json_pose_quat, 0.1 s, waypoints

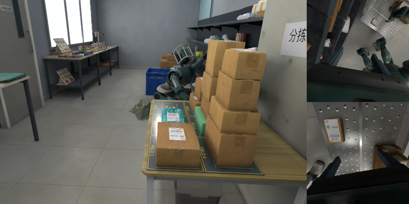R 415 -354 313, 0 0 -100, 66 -75 0, 110. L 459 48 935, -2 2 -100, -68 -74 0, 84. Base. Camera 1063 -2306 1307, -50 80 -34, 84 54 3
{"right": {"position": [0.415, -0.354, 0.313], "rotation": [0.001, -0.936, -0.352, 0.000], "gripper": 0.110}, "left": {"position": [0.459, 0.048, 0.935], "rotation": [0.004, -0.932, 0.363, 0.015], "gripper": 0.084}, "base": [0.000, 0.000, 0.000]}

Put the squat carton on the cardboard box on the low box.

{"right": {"position": [0.410, -0.440, 0.323], "rotation": [0.001, -0.948, -0.318, -0.001]}, "left": {"position": [0.459, 0.048, 0.934], "rotation": [0.006, -0.932, 0.363, 0.014], "gripper": 0.085}}
